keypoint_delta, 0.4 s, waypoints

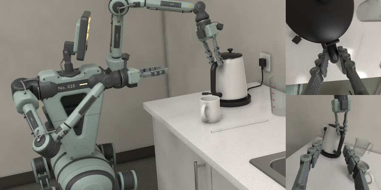R 36 438 1813, 89 1 45, 45 -3 -89, 53. L 279 440 1880, 23 94 -24, 65 -33 -68, 24. Camera 642, -2 28 96, 100 8 0

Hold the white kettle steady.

R584546533504496496501499495 L494499527462508501501492475
